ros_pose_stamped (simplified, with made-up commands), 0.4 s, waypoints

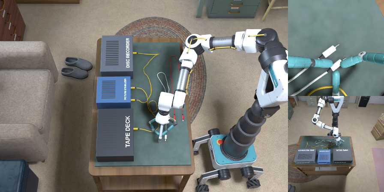R 564 41 -4, 9 36 -93, 95 24 19, 17, tips 0 -14 167, 13 9 165, -13 7 167. Base. Camera 778 775 1785, -7 -50 -86, -99 11 2
pose: {position: {x: 0.5644, y: 0.0411, z: -0.0036}, orientation: {x: -0.589, y: -0.785, z: -0.177, w: 0.073}}
gripper: {position: 0.0174}
thumb: {thumb_x: 0.0000, thumb_y: -0.0142, thumb_z: 0.1670}
index: {index_x: 0.0134, index_y: 0.0087, index_z: 0.1649}
middle: {middle_x: -0.0133, middle_y: 0.0074, middle_z: 0.1666}
base: {forward: 0.0000, left: 0.0000, turn_left: 0.000}

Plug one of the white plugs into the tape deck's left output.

pose: {position: {x: 0.5632, y: 0.0415, z: -0.0111}, orientation: {x: -0.584, y: -0.789, z: -0.176, w: 0.077}}
gripper: {position: 0.0133}
thumb: {thumb_x: 0.0000, thumb_y: -0.0140, thumb_z: 0.1673}
index: {index_x: 0.0115, index_y: 0.0068, index_z: 0.1676}
middle: {middle_x: -0.0105, middle_y: 0.0061, middle_z: 0.1677}
base: {forward: -0.0002, left: 0.0001, turn_left: 0.000}
